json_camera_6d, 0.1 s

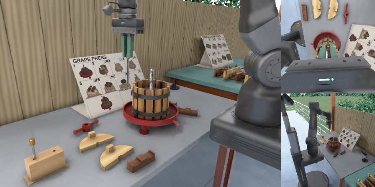R -47 -144 740, -2 94 34, -81 -21 55, 12. Base. Camera 440, 2 -94 -34
{"arm": {"position": [-0.047, -0.144, 0.740], "rotation": [-0.585, 0.262, -0.767, -0.811, -0.212, 0.546], "gripper": 0.012}, "base": [0.000, 0.000, 0.000]}

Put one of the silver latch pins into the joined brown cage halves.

{"arm": {"position": [-0.026, -0.143, 0.766], "rotation": [-0.696, 0.228, -0.681, -0.718, -0.248, 0.651], "gripper": 0.000}, "base": [0.000, 0.000, 0.000]}
